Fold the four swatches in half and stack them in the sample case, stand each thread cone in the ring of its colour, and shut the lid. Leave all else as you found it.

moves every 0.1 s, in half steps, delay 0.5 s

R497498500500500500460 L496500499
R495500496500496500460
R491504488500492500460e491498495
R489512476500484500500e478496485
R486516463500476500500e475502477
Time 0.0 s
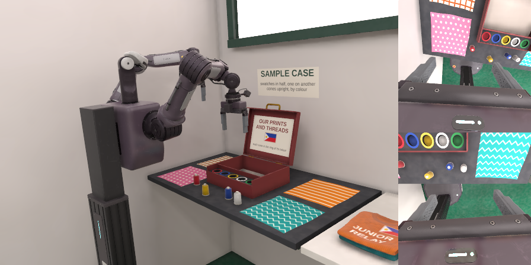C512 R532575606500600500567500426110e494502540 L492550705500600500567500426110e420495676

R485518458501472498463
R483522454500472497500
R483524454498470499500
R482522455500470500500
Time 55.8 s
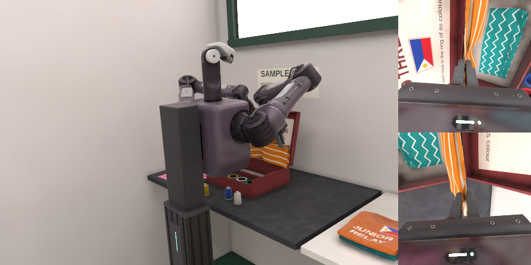C512 R593608651532592523573460555008e597521570 L569608683531592524427540444003e480528691

R490554520504500495500 L488554521505500497500
R495554509 L493554509e491536505
R497546500 L497546500e498532506
R498538496 L500536497
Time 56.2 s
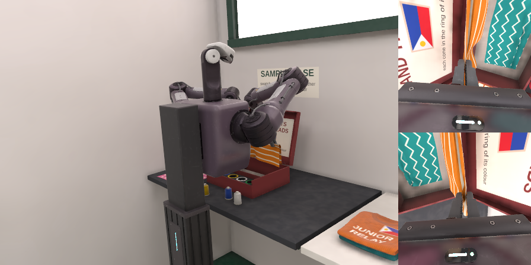C512 R586611663535590526571456555008e589524581 L562611695535590526428543445003e467536692

R501532496 L501530496
R501526496 L499524494
R498518496 L498518496
R498508496 L498508499
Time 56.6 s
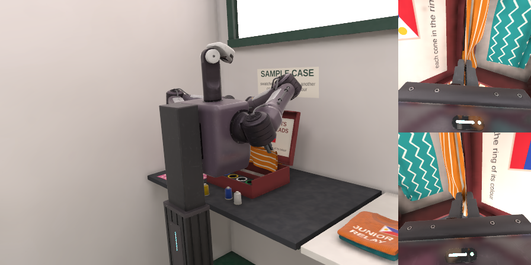C512 R584621669538588528570453554008e585531587 L559622701537589528430546446003e463545694

hold
hold
hold
hold
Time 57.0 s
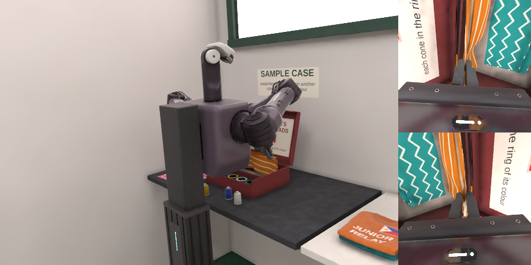C512 R584629669538588528570453554008e586535589 L560629701537588529430547446003e464548695

L500498497
hold
R500500497 L499500494
R498502493e510518500 L500504490500500497500
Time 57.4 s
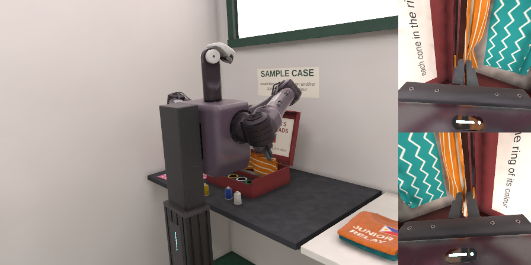C512 R584630669538588528570453554008e586536589 L559630701537588529430547446003e464548695

R496508489 L497508488
R493514489503500500500 L491512488501500498500
R487518487e505520504 L487516487e488520499
R482520484501500498500e503524505 L484518485501500498500
R480518484e498514506 L481520482501500498500
R478518483 L479518481
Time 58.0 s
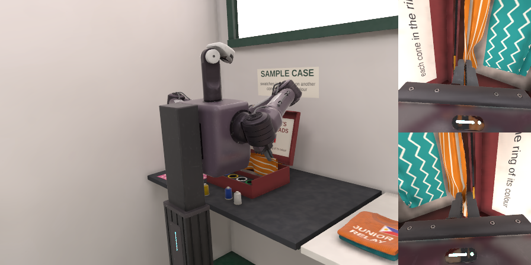C512 R583631668538588528570453554008e588538589 L559631700538588528430547446003e463549695

R478518480 L475518480
R478518480 L476516479
R478518480 L478516483
R478520480499500502500 L479518481499500502500
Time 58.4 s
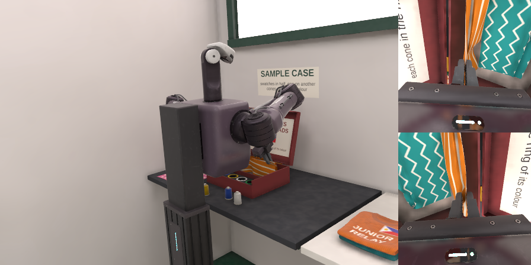C512 R581635666538588529570452553008e588541589 L557635698538588529431548446003e461552694

R479520481498500503500 L479520481498500503500
R479520481496500505500 L479520481496500505500e492514497
R479520481495500506500 L478522483496500505500
R476522481495500506500 L476522481495500506500
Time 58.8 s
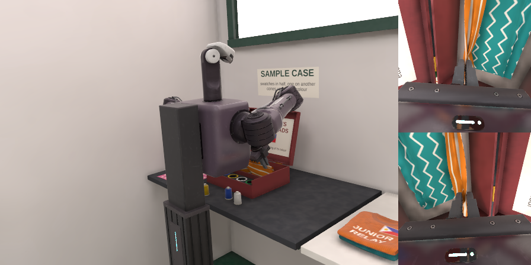C512 R576640662539587529570451553008e588543590 L552640694539587529431549447003e456555693

R478524483495500509500 L479522481495500509500
R479526481493500512500 L479524481493500512500
R482524484490500513500 L482524484490500513500
R486522486490500513500 L486522486490500513500
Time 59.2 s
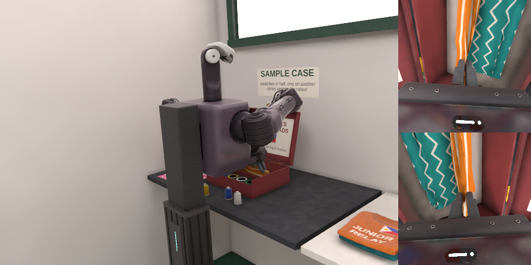C512 R571644659536589527571455554008e588546591 L547645690537589527430546446003e454557692

R486518489490500513500 L487518490490500513500
R492512491491500511500 L489512491491500511500
R495506493494500508500 L493506492494500508500
hold
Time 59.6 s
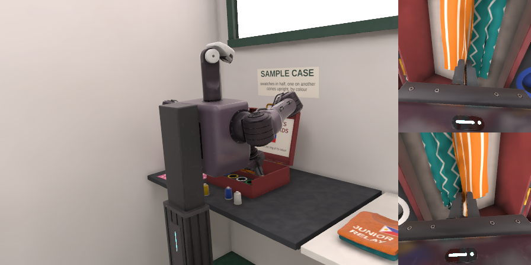C512 R566650655529593523574463556008e589550591 L542650687530593523426537444003e456558693

hold
hold
R500500497503500500522 L501498498503500500528
R498500496502500501500 L500498500502502501500
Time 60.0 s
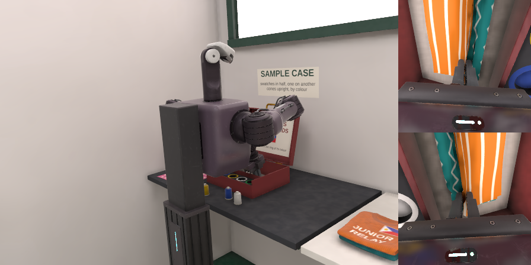C512 R564654653521596516577474558008e590552591 L540654685522596516424527441003e460557694

R492496491494500511500 L492498494491502511500
R484494488484500520500e501500498 L486494486484500520500
R484494485479500527500 L484492485482500526500e551482510
R484488485480500525500 L483488486480500528500
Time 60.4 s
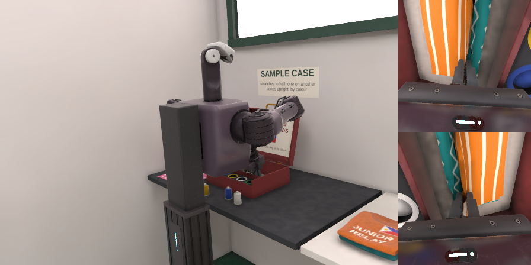C512 R564654653521597515577474559008e590552591 L540654685521597515424526441003e461557695

R489472489489500517500 L490470490486500517500
R494454495 L495454493
R497436495 L495436496
R497426495498500499510 L497426495502500501510
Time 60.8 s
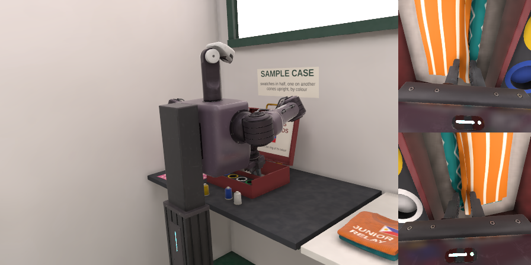C512 R562654652510599508579487560030e591553590 L538654683511599508421513440031e467555696

R500424497e492446494 L500424497e494468495
R501428498500500500535e489442491 L501428498500500500535e495460493
R501444498e491458493 L501444498e497468495
R500462497e491470495 L500462497e502478497
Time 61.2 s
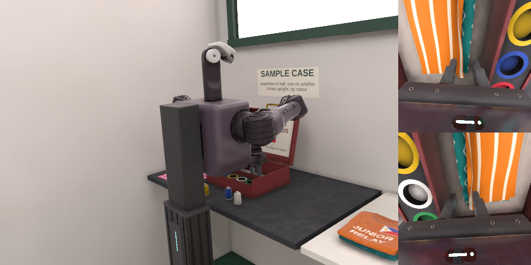C512 R560648651500600501580499560030e592551589 L536648682500600500420500440031e469553696

R498482496e493482499 L500480497e501488498
R500494497
hold
hold
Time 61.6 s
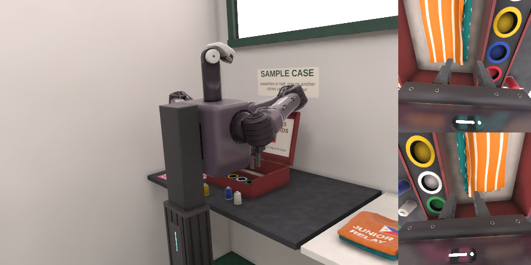C512 R560632650500600501580499560040e591540587 L536632682501600500420501440052e466547695

hold
B499503507
B498509520
B496516535
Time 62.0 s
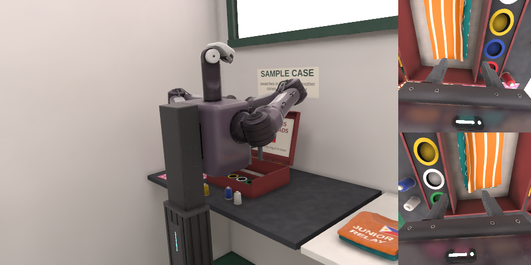C512 R560627650500600501580499560065e590535586 L536627682500600500420500440066e465544694

B494522548
B493527558
B492530565
B491532570
